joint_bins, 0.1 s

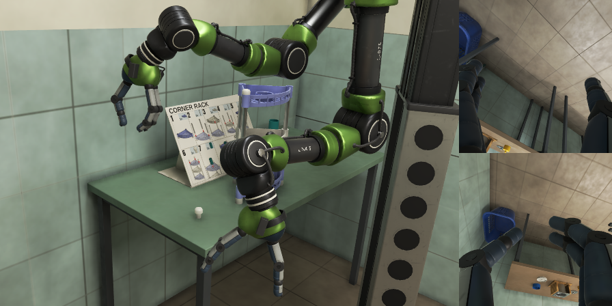R joints -52 43 67 -33 -76 -120, 554 302 372, 11 18 -98, -99 11 -9, 34, tips 0 -26 145, 12 25 147, -12 25 147. L joints 50 -15 110 -27 -105 -44, 244 490 147, 22 24 -95, -97 -8 -25, 126, tips 0 75 145, 12 -74 147, -12 -74 147. Torso joints 734. Base. Camera 129 1208 660, 20 -92 -34, -97 -23 5

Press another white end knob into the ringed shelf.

129 120 136 128 127 128 68 128 128 128 128 128 128 128 128 128 128 128 128 128 128 128 255 128 128 128 128 128 128 128 128 128 128 128 128 128
